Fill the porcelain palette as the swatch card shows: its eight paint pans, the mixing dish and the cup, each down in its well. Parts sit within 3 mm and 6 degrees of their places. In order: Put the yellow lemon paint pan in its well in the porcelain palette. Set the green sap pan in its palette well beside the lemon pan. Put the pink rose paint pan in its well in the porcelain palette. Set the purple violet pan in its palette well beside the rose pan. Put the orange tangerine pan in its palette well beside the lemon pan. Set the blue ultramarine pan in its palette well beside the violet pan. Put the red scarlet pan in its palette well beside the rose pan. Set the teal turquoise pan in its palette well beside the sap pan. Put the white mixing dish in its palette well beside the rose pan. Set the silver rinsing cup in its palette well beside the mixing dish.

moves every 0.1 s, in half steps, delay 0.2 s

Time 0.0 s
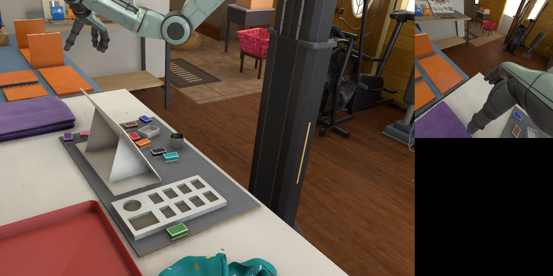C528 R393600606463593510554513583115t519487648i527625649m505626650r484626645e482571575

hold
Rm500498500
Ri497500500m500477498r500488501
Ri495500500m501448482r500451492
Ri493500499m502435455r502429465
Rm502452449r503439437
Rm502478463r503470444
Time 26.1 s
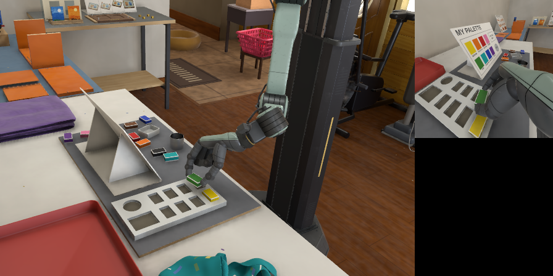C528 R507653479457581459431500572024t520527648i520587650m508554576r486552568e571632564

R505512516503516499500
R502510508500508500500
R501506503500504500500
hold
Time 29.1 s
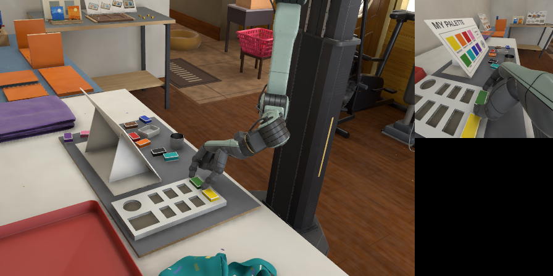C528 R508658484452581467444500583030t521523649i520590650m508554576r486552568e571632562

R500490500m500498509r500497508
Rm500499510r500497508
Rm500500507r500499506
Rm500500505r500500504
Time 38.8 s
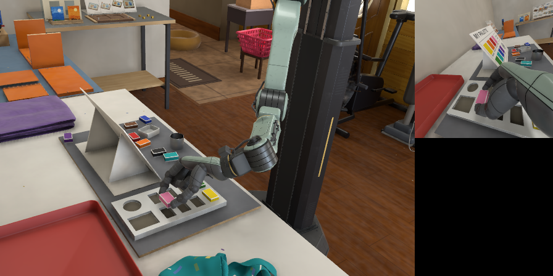C528 R489653451438567458443499582025t520526648i520586650m508554576r486552567e564619536

hold
hold
hold
R500504500
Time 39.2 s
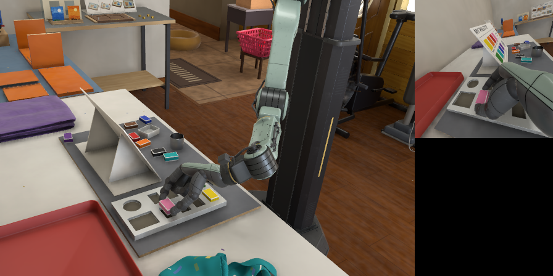C528 R489656450438567458444500583025t520526648i520586650m508554576r486552567e563617534

R500508500
R500510500
R500510500
R500510500
R500508500
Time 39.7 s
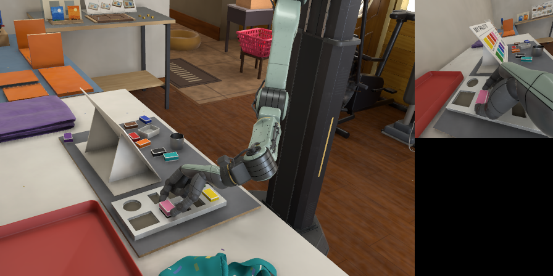C528 R489657450438567458444500583025t520526648i520586650m508554576r486552567e563617534

hold
hold
hold
hold
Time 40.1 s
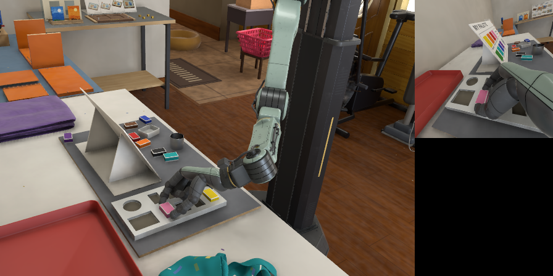C528 R489659450438567458444500583025t520526648i520586650m508554576r486552567e563617533

Rt500509499i501491499
Rt500503500i501497500
Rt500499500i500501500
hold
Rt500499500i500501500
Rt500499500
Rt500498500i500502500
Rt499498500
R500498500i499502500
R499486502
R500470504
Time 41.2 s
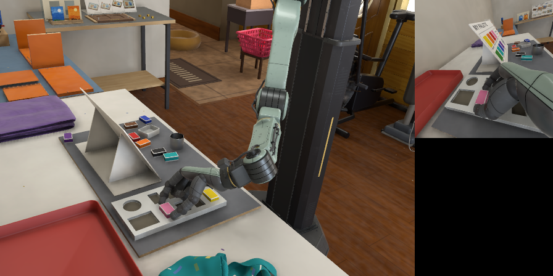C528 R489659450438567458444500583029t521524649i520589650m508554576r486552567e563617533

R500456521501496498500m500499506r500498505
R500450537502494497500m500500507r500498506
R497454551503490495500m500500507r500499506
R492460560506488494500m500500507r500499507
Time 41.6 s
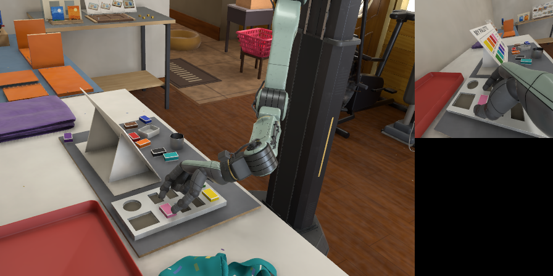C528 R490653452440568458443500582030t520523649i519590650m508554577r486552568e564619536

R490464568506486494500m500499506r500499506
R485464576506484494500m500500503r500498505
R480466585507484495500m500500502r500499503
R472468592508482493500m500500502
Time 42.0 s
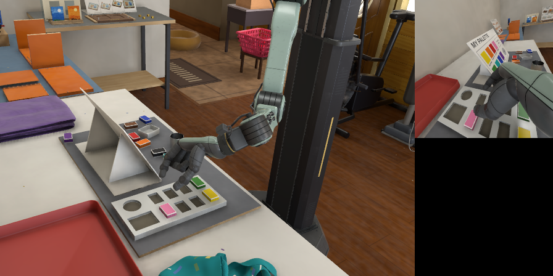C528 R489644465447572455435501576030t520523649i519590650m508553587r487549577e564626549

R464472594509480491500
R456476592509480491500
R451480592510480494500
R448482590510482494500
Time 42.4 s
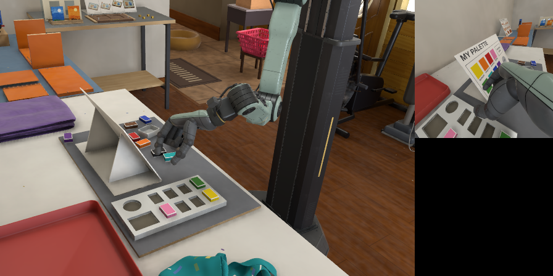C528 R483637484459578452425501566030t520523649i519590650m508553589r486548580e564632565

R446484589510482494500
R444484588510480494500
R444486588511482497500
R442488587511482497500
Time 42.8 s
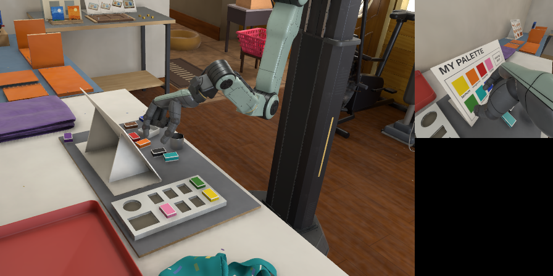C528 R472633504471583453416501554030t520523649i519590650m508553590r486548580e562634575

R442488587512482495500
R440488588512482495500
R439490585511480497500
R435492583513480498500
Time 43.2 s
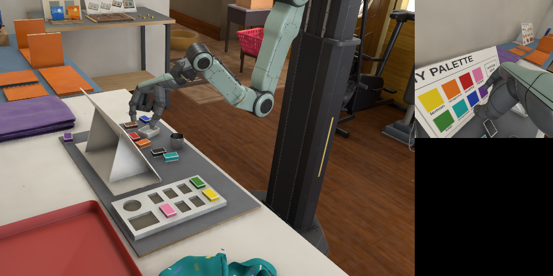C528 R460631524481588456408501540030t520523649i519590650m508553590r486548580e557634579

R434494582513480498500
R429496577513478498500
R423500572515476497500
R418508562517474498500
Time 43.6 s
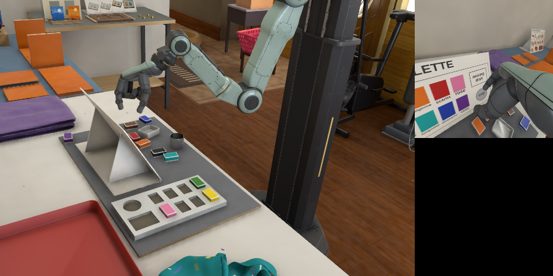C528 R447629543490592461403501525030t520523649i519590650m508553590r486548580e546632582

R413514553516472500500
R408522538515470502500
R404530520515470502500
R408536504514474503500
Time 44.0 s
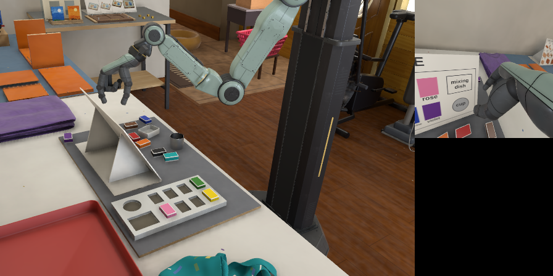C528 R429631557500596471400501504030t520523649i519590650m508553590r486548580e530625586

R414536493513476505500
R421538486513478505500
R430540482510482506500
R434544479509484505500
